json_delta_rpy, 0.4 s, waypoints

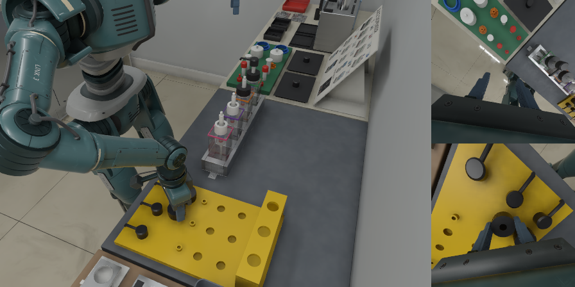R 337 -264 36, -1 0 -100, -76 65 0, 45. L 239 419 316, 1 1 -100, 47 -89 0, 56. Base. Camera 628 -689 740, -28 68 -68, 92 39 0

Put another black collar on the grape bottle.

{"right": {"position": {"x": 3.9, "y": 38.7, "z": 79.7}, "rotation": {"roll": 0.3, "pitch": -0.3, "yaw": 13.2}, "grip": 0.32}, "left": {"position": {"x": 0.1, "y": -0.2, "z": 0.1}}}
